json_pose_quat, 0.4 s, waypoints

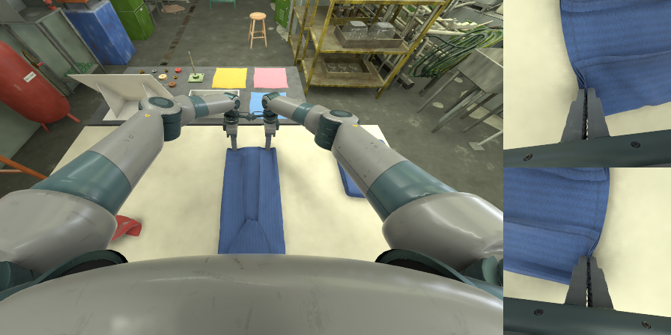R 700 -88 837, -21 0 -98, 98 0 -21, 3. L 695 92 838, -21 0 -98, -98 -1 21, 3. Base. Head 0 58. Camera 127 0 1559, 53 0 -85, 0 -100 0
{"right": {"position": [0.700, -0.088, 0.837], "rotation": [0.074, -0.704, -0.702, 0.074], "gripper": 0.003}, "left": {"position": [0.695, 0.092, 0.838], "rotation": [0.074, 0.705, -0.701, -0.074], "gripper": 0.003}, "base": [0.000, 0.000, 0.000], "head": [-0.002, 1.011]}

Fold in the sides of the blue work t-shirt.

{"right": {"position": [0.697, -0.089, 0.841], "rotation": [0.069, -0.705, -0.703, 0.069], "gripper": 0.000}, "left": {"position": [0.694, 0.093, 0.841], "rotation": [0.068, 0.706, -0.702, -0.068], "gripper": 0.000}}
